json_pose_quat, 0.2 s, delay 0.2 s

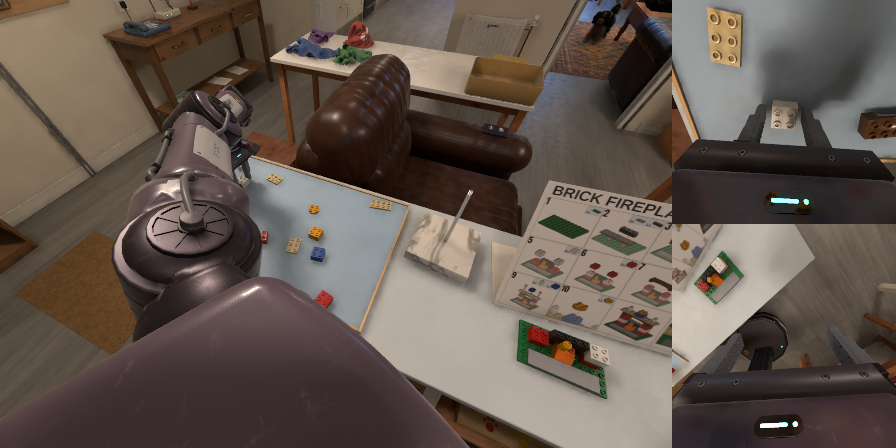R 471 -302 353, 3 -2 -100, -10 -100 1, 110. L 253 795 27, 0 0 -100, -90 -43 0, 45. Base. Head 54 50. Camera 100 64 633, 37 51 -77, 81 -59 0
{"right": {"position": [0.471, -0.302, 0.353], "rotation": [0.007, 0.999, -0.048, 0.017], "gripper": 0.110}, "left": {"position": [0.253, 0.795, 0.027], "rotation": [0.001, 0.847, -0.532, 0.000], "gripper": 0.045}, "base": [0.000, 0.000, 0.000], "head": [0.941, 0.881]}

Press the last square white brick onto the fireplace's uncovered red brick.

{"left": {"position": [0.253, 0.796, 0.027], "rotation": [-0.001, 0.847, -0.532, 0.000], "gripper": 0.007}, "base": [0.000, 0.000, 0.001], "head": [0.940, 0.880]}
